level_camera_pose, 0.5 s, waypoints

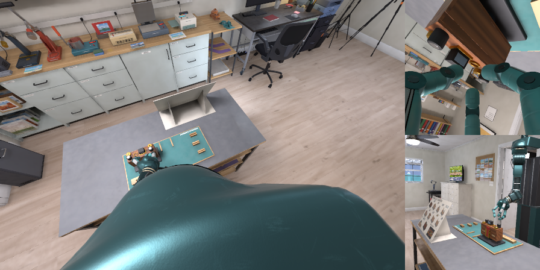R -314 686 244, -57 63 53, -64 6 -77, 27, tips 0 -22 153, 19 11 152, -19 11 152. Base. Camera 858, 0 87 50, 100 0 0
R421672311443563553436506423027t500500500i500500500m500500500 B500500500

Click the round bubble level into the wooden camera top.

R424684306476595521426496433027
